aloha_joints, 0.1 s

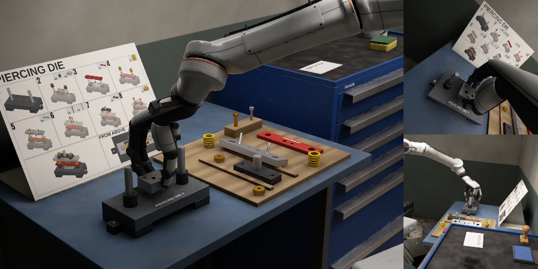R joints -54 12 99 -48 52 46, 485 463 88, 0 -1 -100, 97 24 0, 40, tips 22 36 177, 34 97 178, 9 96 178, -14 61 79, -31 60 72. Torso joints 358. Base. Camera -554 966 645, 80 -47 -38, -51 -86 -1
[-0.940, 0.215, 1.732, -0.831, 0.900, 0.805, 0.29, 0.022, 0.036, 0.177, 0.034, 0.097, 0.178, 0.009, 0.096, 0.178, -0.014, 0.061, 0.079, -0.031, 0.060, 0.072, 0.358, 0.000, 0.000, 0.000]

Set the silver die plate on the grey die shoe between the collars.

[-0.944, 0.216, 1.735, -0.840, 0.895, 0.813, 0.18, 0.025, 0.072, 0.165, 0.032, 0.079, 0.174, 0.008, 0.079, 0.172, -0.014, 0.061, 0.079, -0.031, 0.060, 0.072, 0.358, 0.000, 0.000, 0.000]
